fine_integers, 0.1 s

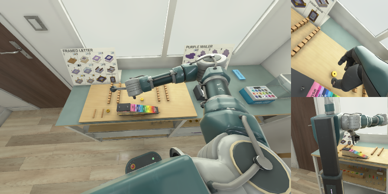R 507 -75 931, 0 0 -100, 97 -26 0, 25, tips 15 20 124, 15 75 126, 6 44 74, -10 40 66, -22 39 59. Base. Head -18 56. Camera 121 -26 1465, 53 -17 -83, -31 -95 0
50695,-7542,93107,-24875,-19143,3,2454,1456,1973,12449,1504,7464,12552,574,4391,7375,-985,4010,6603,-2173,3883,5936,0,0,0,-3186,9767

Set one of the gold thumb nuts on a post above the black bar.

52365,-11278,91526,-24907,-19101,9,2451,1508,1945,12399,1554,7058,12502,619,4366,7343,-994,4036,6556,-2154,3885,5941,0,8,2,-3178,9766
